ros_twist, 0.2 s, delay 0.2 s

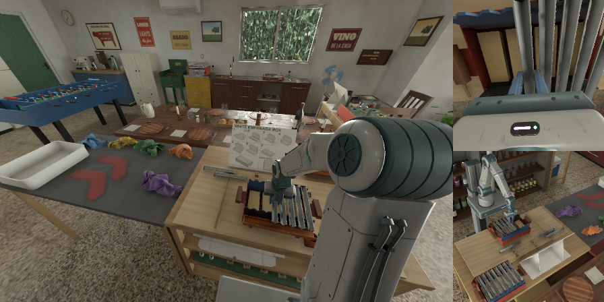R 464 35 134, 11 -3 -99, -3 -100 3, 23. Base. Camera 9 167 726, 79 16 -59, 20 -98 0

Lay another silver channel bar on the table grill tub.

twist: {linear: {x: 0.002, y: 0.000, z: 0.014}, angular: {x: 0.00, y: 0.00, z: 0.00}}
gripper: {position: 0.038}
cmd_vel: {linear: {x: 0.000, y: 0.000}, angular: {z: 0.00}}
